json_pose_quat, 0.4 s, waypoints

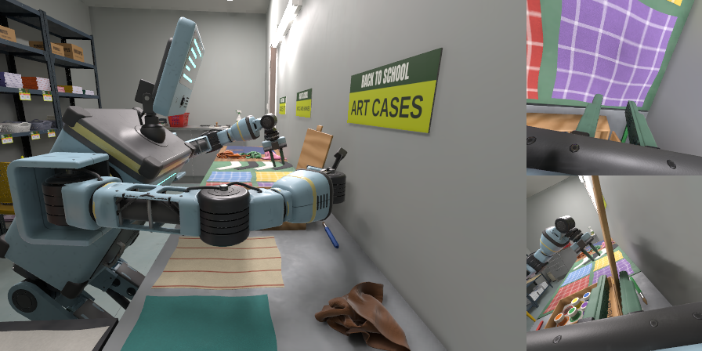R 659 91 204, 2 100 -3, 98 -3 -19, 17. L 536 530 143, 25 2 -97, 96 10 25, 34. Base. Camera 502 -789 398, -3 97 -23, 100 3 2
{"right": {"position": [0.659, 0.091, 0.204], "rotation": [0.534, -0.557, -0.450, -0.450], "gripper": 0.017}, "left": {"position": [0.536, 0.530, 0.143], "rotation": [0.086, 0.663, 0.738, 0.093], "gripper": 0.034}, "base": [0.000, 0.000, 0.000]}

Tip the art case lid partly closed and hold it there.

{"right": {"position": [0.630, 0.088, 0.207], "rotation": [0.499, -0.499, -0.504, -0.498], "gripper": 0.016}, "left": {"position": [0.535, 0.530, 0.143]}}
